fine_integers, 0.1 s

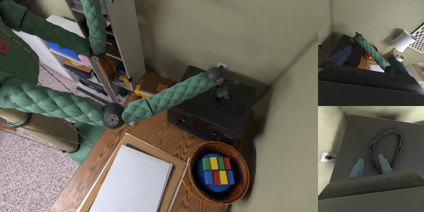R 1150 -415 332, 54 -9 -84, -27 -96 -8, 45. L 716 -96 781, 54 -78 -32, -74 -62 25, 110. Camera 667 -797 1121, 11 47 -88, 96 -29 -4
115025,-41456,33234,29720,-4511,8911,4455,71559,-9573,78090,19930,-7171,12440,11000

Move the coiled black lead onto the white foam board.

116296,-41755,30928,29767,-4306,8763,4455,71559,-9610,78089,19913,-7173,12449,11000
